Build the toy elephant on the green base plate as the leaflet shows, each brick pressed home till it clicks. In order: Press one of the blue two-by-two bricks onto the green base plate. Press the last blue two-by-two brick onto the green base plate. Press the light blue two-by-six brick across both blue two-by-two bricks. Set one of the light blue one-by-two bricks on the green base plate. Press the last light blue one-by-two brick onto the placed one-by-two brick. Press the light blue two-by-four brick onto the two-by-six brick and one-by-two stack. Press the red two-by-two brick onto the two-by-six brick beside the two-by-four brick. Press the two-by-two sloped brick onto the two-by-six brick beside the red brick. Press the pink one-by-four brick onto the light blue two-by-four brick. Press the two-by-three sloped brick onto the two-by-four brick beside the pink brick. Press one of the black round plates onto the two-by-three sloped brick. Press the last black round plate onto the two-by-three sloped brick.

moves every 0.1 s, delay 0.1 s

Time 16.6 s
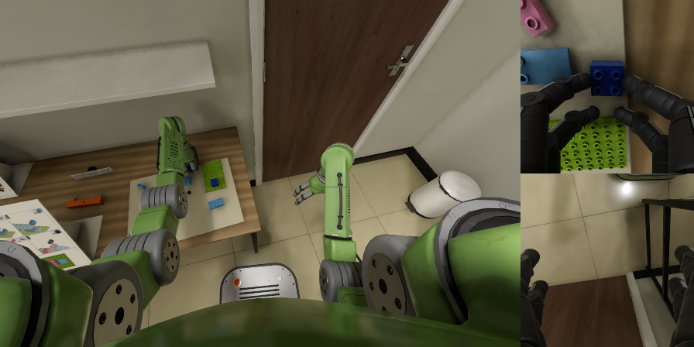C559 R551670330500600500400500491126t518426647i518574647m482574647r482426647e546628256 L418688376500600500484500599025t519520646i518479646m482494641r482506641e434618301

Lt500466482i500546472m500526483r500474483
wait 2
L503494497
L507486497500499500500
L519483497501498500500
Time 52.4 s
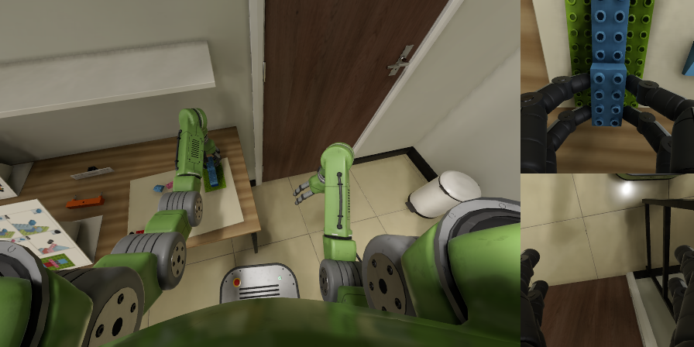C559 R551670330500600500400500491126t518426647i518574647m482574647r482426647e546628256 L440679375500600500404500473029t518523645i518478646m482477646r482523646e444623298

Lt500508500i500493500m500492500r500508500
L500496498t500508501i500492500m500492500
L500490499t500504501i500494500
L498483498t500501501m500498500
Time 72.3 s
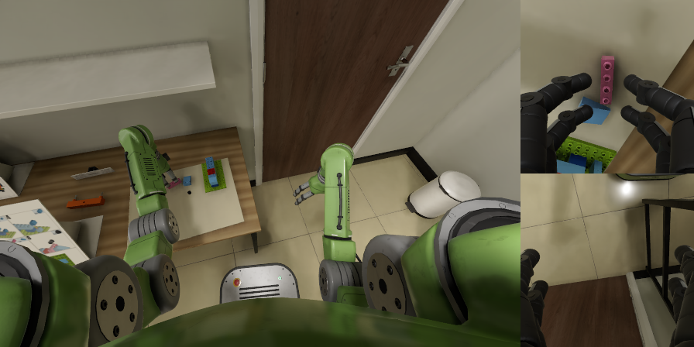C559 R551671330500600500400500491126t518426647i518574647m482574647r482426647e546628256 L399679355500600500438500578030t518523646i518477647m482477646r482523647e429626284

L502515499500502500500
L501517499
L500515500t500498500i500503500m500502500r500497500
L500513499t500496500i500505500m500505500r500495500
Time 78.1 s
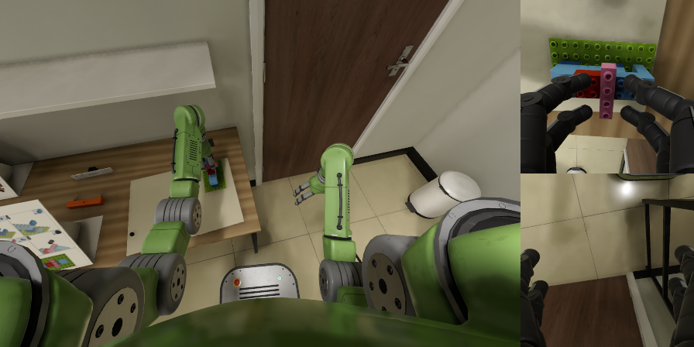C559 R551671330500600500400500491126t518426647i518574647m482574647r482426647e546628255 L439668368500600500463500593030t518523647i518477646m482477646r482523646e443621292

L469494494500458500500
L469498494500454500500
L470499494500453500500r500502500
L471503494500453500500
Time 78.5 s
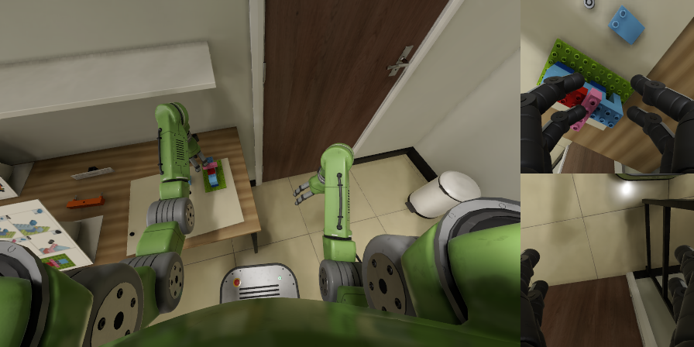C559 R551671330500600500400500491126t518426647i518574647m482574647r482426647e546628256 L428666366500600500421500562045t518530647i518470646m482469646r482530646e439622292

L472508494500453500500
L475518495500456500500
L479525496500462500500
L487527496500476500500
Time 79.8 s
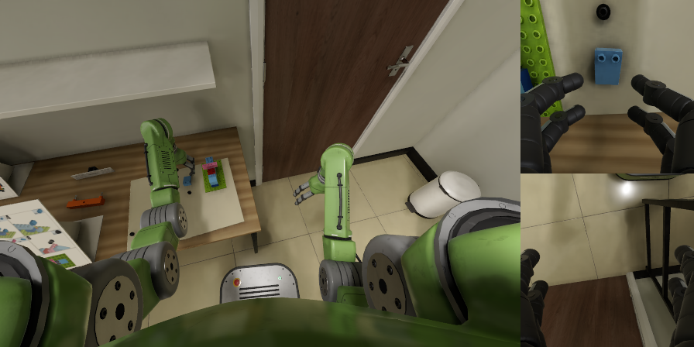C559 R551671330500600500400500491126t518426647i518574647m482574647r482426647e546628255 L412680364500600500402500478046t518531647i518469646m482469646r482531646e434628290

L501517498500502500500
L501515499t500497500i500503500m500502500r500498500
L500513499t500492500i500508500m500508500r500492500
L500511499t500488500i500512500m500511500r500489500
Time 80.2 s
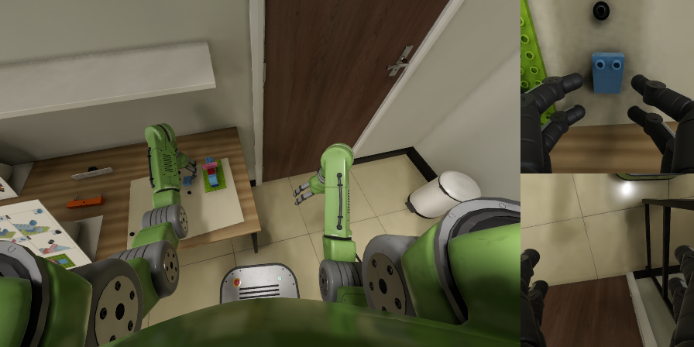C559 R551671330500600500400500491126t518426647i518574647m482574647r482426647e546628255 L412686363500600500402500480045t518530647i518469646m482469646r482530646e434629289

L500507499t500488500i500512500m500511500r500489500
L500503499t500495500i500510500m500511500r500490500
Lt500489495i500517494m500514495r500486495
L500502499t500476488i500534483m500528485r500472485
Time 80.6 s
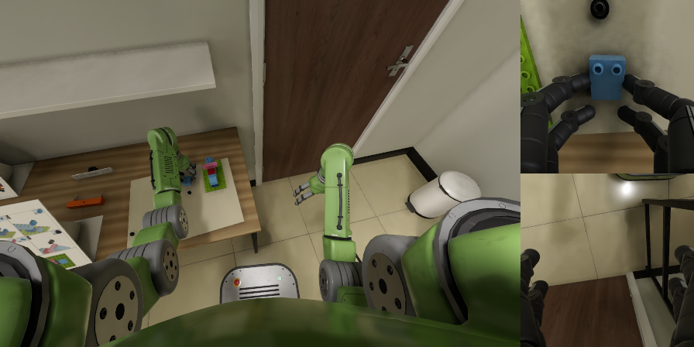C559 R551671330500600500400500491126t518426647i518574647m482574647r482426647e546628256 L412689364500600500402500480028t518521648i518477648m482482646r482518646e434629289

L500503499t500467481i500545471m500535476r500464475
Li500544472m500525483r500474482
Lt500466482i500546471m500527483r500473483
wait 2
L502492501
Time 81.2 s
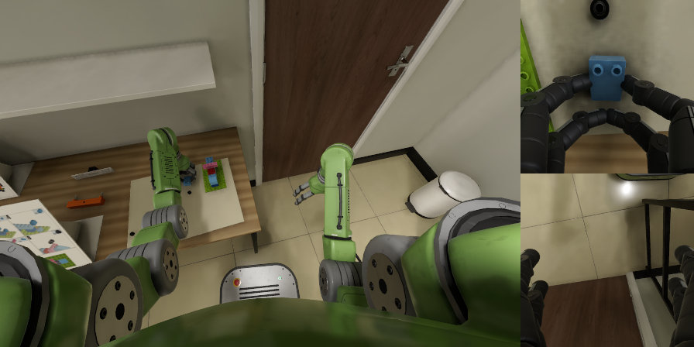C559 R551671330500600500400500491126t518426647i518574647m482574647r482426647e546628256 L412690364500600500402500480024t518519646i518479646m482495640r482505640e434629290

L505483505
L511477515500499501500
L517474524500497500500
L523471532500496500500
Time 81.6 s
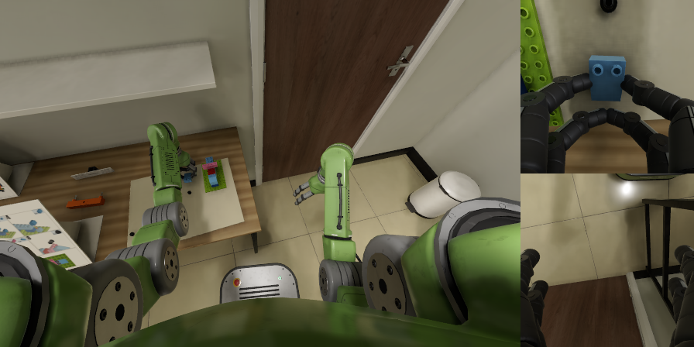C559 R551671330500600500400500491126t518426647i518574647m482574647r482426647e546628256 L414684367500600500402500480024t518519646i518479646m482495641r482505641e435627292

L527470536500496500500
L531471532500496500500
L534474524500496500500
L534484507
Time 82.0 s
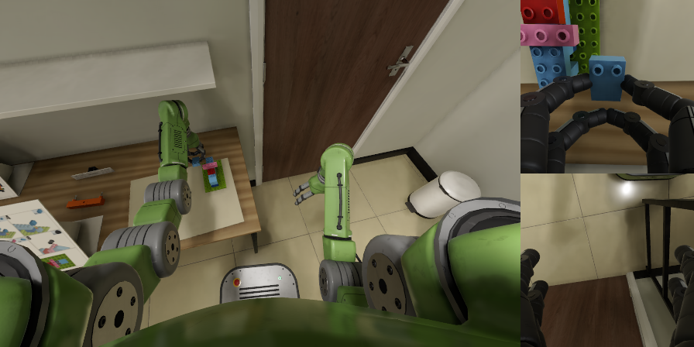C559 R551671330500600500400500491126t518426647i518574647m482574647r482426647e546628255 L425672381500600500404500474024t518519646i518479646m482495641r482505641e438616305

L530495493
L519505489
L508508494
L502507498
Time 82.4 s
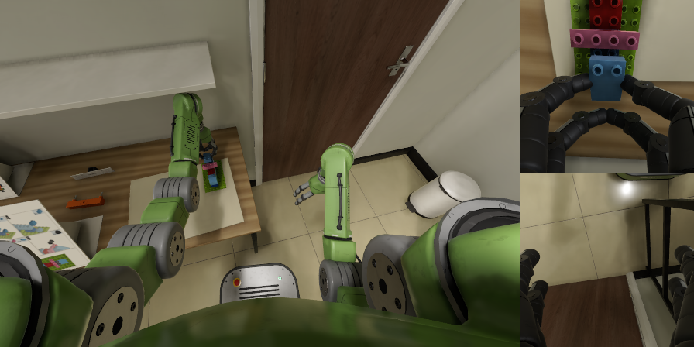C559 R551671330500600500400500491126t518426647i518574647m482574647r482426647e546628255 L437670381499600500404499472024t518519646i518479646m482495641r482505641e443617305

hold
L500500499
hold
hold
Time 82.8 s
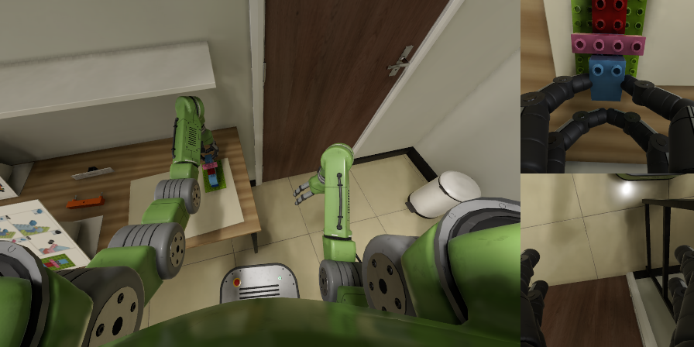C559 R551671330500600500400500491126t518426647i518574647m482574647r482426647e546628255 L438672381500600500404500472024t518519646i518479646m482495641r482505641e443617304

L500500497
L500502497
L500502497
L500501498
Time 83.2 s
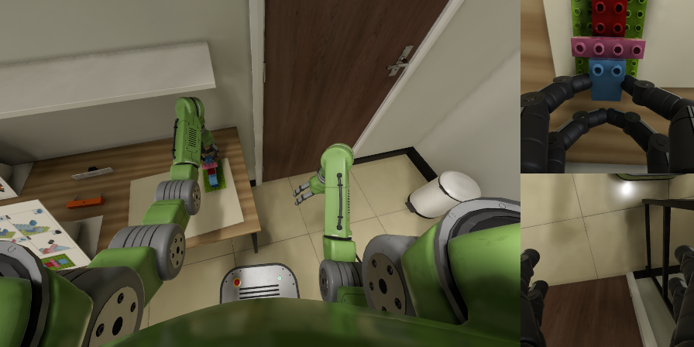C559 R551671330500600500400500491126t518426647i518574647m482574647r482426647e546628255 L438672380500600500404500472024t518519646i518479646m482495641r482505641e443618304

L500501499
L500502499
L500502498
L500504498
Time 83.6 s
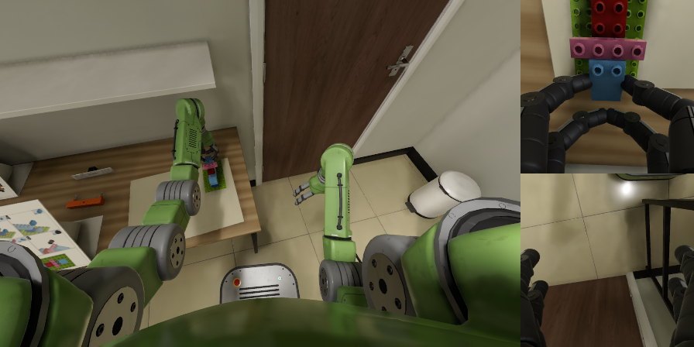C559 R551671330500600500400500491126t518426647i518574647m482574647r482426647e546628255 L438673380500600500404500472024t518519646i518479646m482495641r482505641e443618304

L500508499
L500513498
L500517498
L500518499
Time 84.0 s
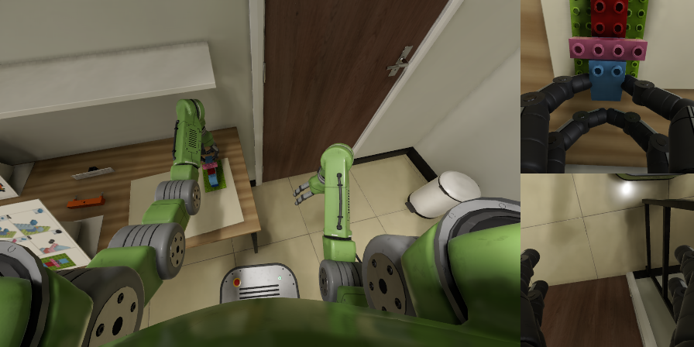C559 R551671330500600500400500491126t518426647i518574647m482574647r482426647e546628256 L438674381500600500404500472024t518519646i518479646m482495641r482505641e443618305

L500519498
hold
hold
hold
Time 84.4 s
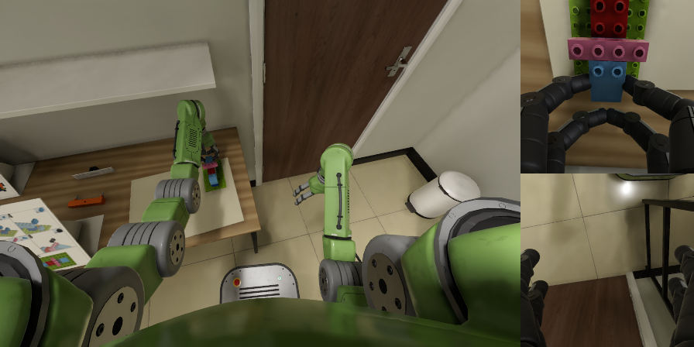C559 R550671331500600500400500491126t518426647i518574647m482574647r482426647e545629258 L437675383500600500404500472024t518519646i518479645m482495641r482505641e443617307

L500511498t500473488i500536483m500521488r500479487
L500506498t500490497i500514497m500508497r500492497
L500504498t500501500i500500501m500500501r500500501
Lt500501500i500499501m500499500r500501500
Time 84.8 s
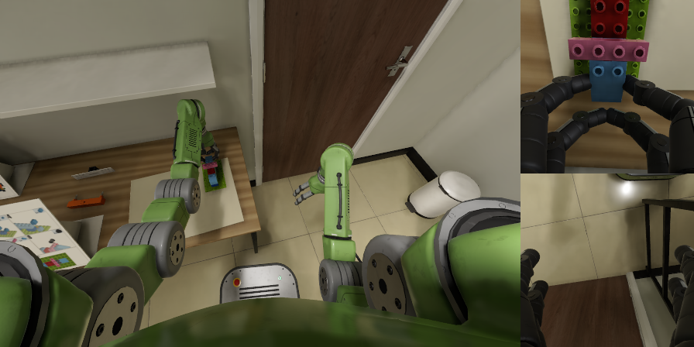C559 R551671330500600500400500491126t518426647i518574647m482574647r482426647e546628256 L438674381500600499404500472026t518521646i518479645m482494642r482505642e443618305

L500503498501500500500t500501500i500499500m500499499r500501499
L500498498t500501500i500499500m500499499r500501499
Lt500505500i500495500m500492501r500508501
L500496498t500511500i500489500m500482504r500518504
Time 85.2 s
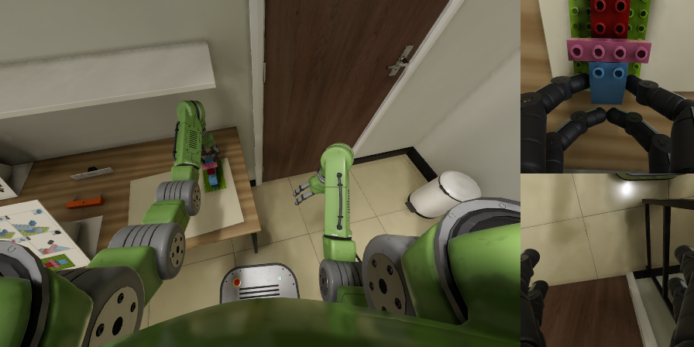C559 R551671330500600500400500491126t518426647i518574647m482574647r482426647e546628255 L438675380500600500404500472031t518523646i518476646m482492641r482508642e443618303

L500492499t500508500i500491500m500481504r500519504
L499487498t500503500i500496500m500486503r500515503
L497484494i500501500m500492501r500509501
L494483487m500496501r500505501
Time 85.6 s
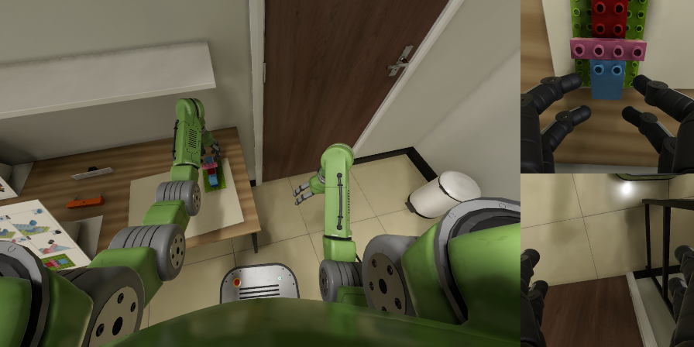C559 R551671330500600500400500491126t518426647i518574647m482574647r482426647e546628255 L438672380500600500404500472048t518532646i518467646m482474646r482526646e443618303

L488486478
L484491472
L485496474m500499500
L490498480
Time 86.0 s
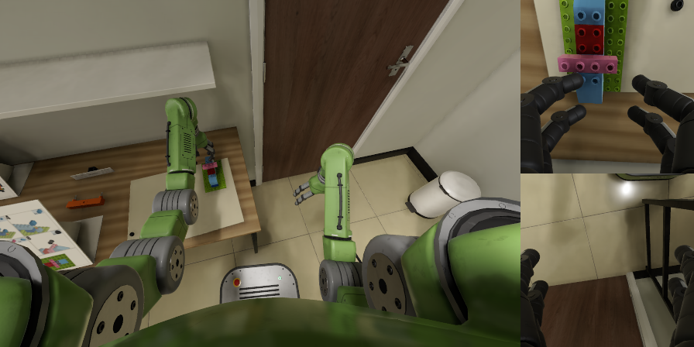C559 R551671330500600500400500491126t518426647i518574647m482574647r482426647e546628255 L433666371500600501404500472046t518531646i518469646m482470646r482531647e441623295

L494499489
hold
hold
hold
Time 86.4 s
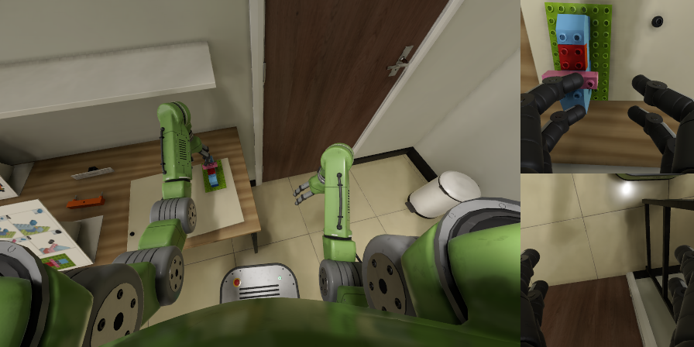C559 R551671330500600500400500491126t518426647i518574647m482574647r482426647e546628256 L430666367500600500404500472046t518531646i518469646m482469646r482531647e441624293

Lr500501500
Lt500506502i500494502m500494502r500507502
Lt500520504i500480504m500480504r500520504
Lt500533502i500466502m500466502r500533502
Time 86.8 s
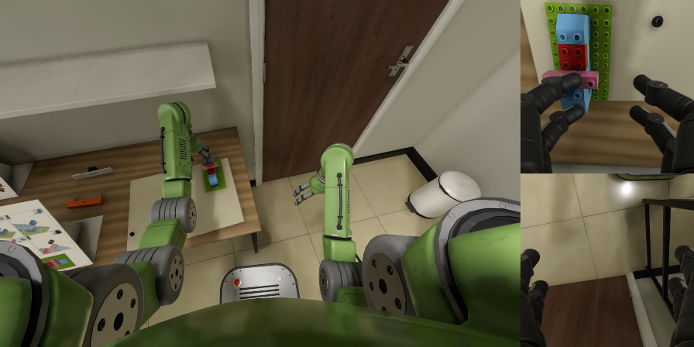C559 R551671330500600500400500491126t518426647i518574647m482574647r482426647e546628255 L431666367500600500404500472062t518540649i518461649m482461649r482539649e441623293

Lt500531499i500465498m500465498r500534498
Lt501522496r500523496
Li500489497m500489497
hold
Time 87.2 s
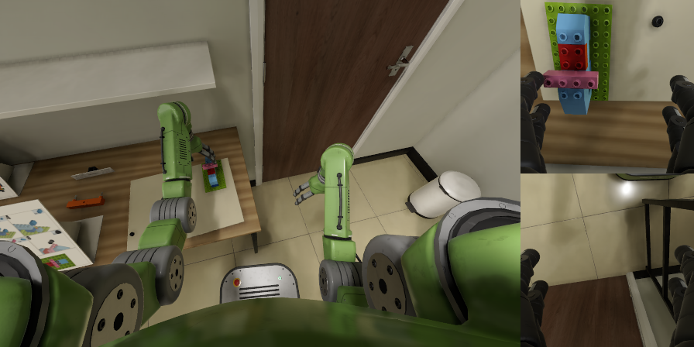C559 R551671330500600500400500491126t518426647i518574647m482574647r482426647e546628255 L431666367500600500404500472126t518571647i518428648m482428648r482571648e441623293

hold
hold
L494499490500498500500t500494501i500502500m500502500r500498500
L486498481500495500500t500487501i500508500m500508500r500492500
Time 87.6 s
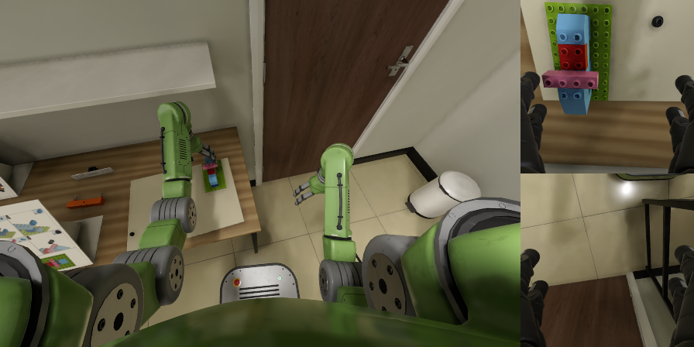C559 R551671330500600500400500491126t518426647i518574647m482574647r482426647e546628255 L430666367500600500404500472126t519574646i518426647m482426647r482573647e441623293

L478498472500491500500t500488500i500511500m500511500r500489500
L474499467500489500500t500491499i500511499m500510499r500489499
L474507466500487500500t500495499i500510499m500510499r500490499
L477516470500487500500t500496500i500511500m500511500r500489500
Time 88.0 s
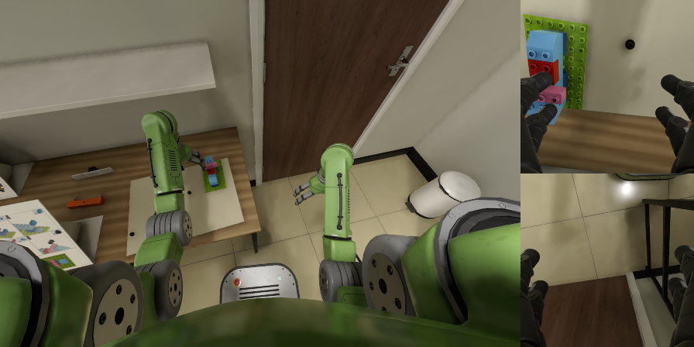C559 R551671330500600500400500491126t518426647i518574647m482574647r482426647e546628256 L420667354500600501410500457101t519558647i518441647m482441647r482558647e438628282

L485528481499489500500t500496500i500512500m500512500r500488500
L493536491499493500500t500494500i500512499m500512500r500488499
L498533498500496500500t500493500i500512494m500512495r500488494
L500524500t500492500i500513489m500512490r500487488
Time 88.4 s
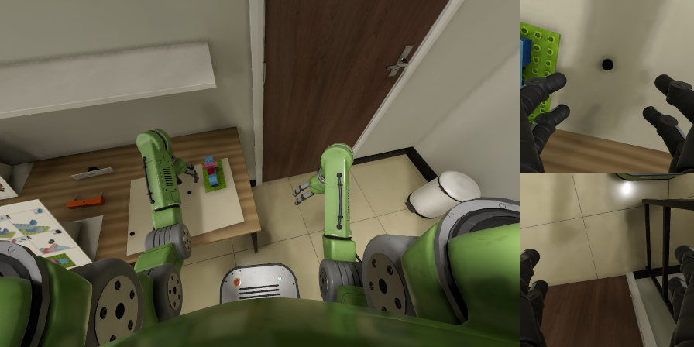C559 R551671330500600500400500491126t518426647i518574647m482574647r482426647e546628256 L416679348500600500415500447082t519553647i518454646m482454646r482545646e437634277

L501512499t500492499i500513486m500513485r500488486
L501503498t500491495i500511490m500511489r500489490
Lt500491491i500510495m500510494r500490495
Lt500490488i500509498m500509498r500491499
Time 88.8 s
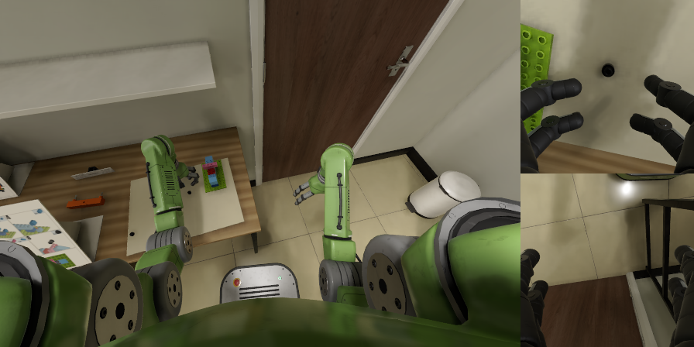C559 R551671330500600500400500491126t518426647i518574647m482574647r482426647e546628256 L416683348500600500416500446054t519541643i518471631m482470632r482529631e437636276

Lt500489489i500506499m500506499r500495500
Lt500491493i500504500m500505500r500496500
Lt500492497
Lt500493499
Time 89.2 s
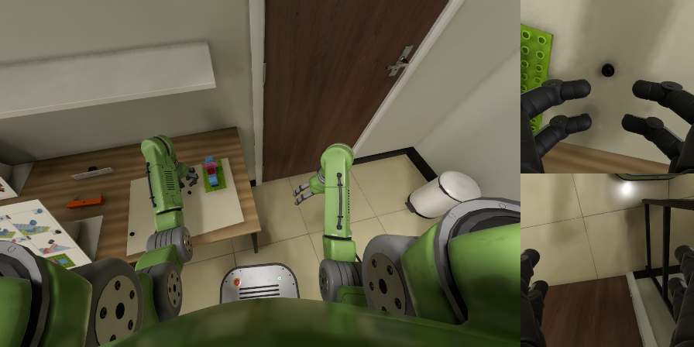C559 R551671330500600500400500491126t518426647i518574647m482574647r482426647e546628256 L416683348500600500416500446034t519528631i518478631m482478631r482522631e437636276

L500500499t500496499i500503499m500503499r500497499
L500507499t500499500i500501500m500500499r500499500
L500515499t500499500i500502499m500502499r500498499
L500518500t500498500i500499500m500499500r500501500
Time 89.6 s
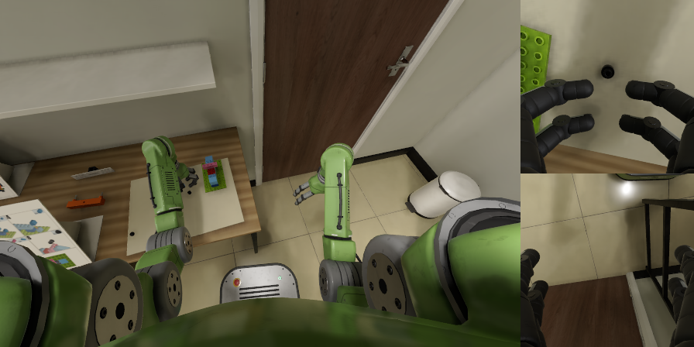C559 R551671330500600500400500491126t518426647i518574647m482574647r482426647e546628256 L416685348500600500416500446027t519523630i518480630m482480630r482520630e437636276

L500516499t500498500
L500514499
L500512499t500497500i500502500m500502500r500498500
L501507499t500495500i500505500m500504500r500496500
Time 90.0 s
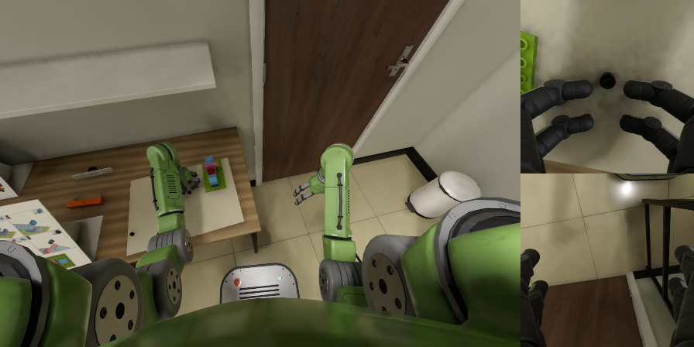C559 R551671330500600500400500491126t518426647i518574647m482574647r482426647e546628256 L415693348500600500416500446025t519520630i518480630m482480630r482520630e438637275

L500503499r500496500
Lt500496500i500505500m500504500r500496500
Li500505500m500504500r500496500
Lt500497500i500505500m500504500r500496500
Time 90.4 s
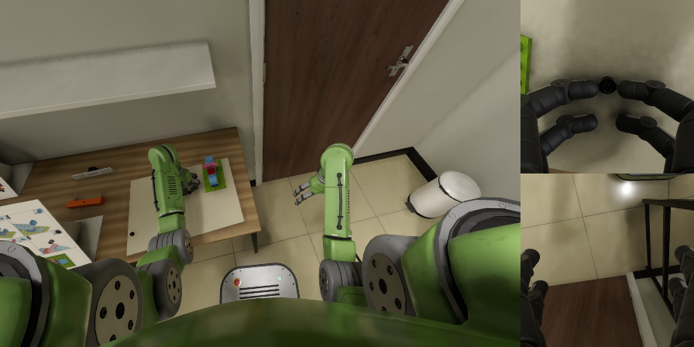C559 R551671330500600500400500491126t518426647i518574647m482574647r482426647e546628256 L415694348500600500416500446013t519515630i518486630m482485630r482515630e438638275

Lt500497500i500505500m500504500r500496500
Lt500501500i500499500m500504500r500496500
Li500499500m500504501r500496501
Lm500504501r500496501
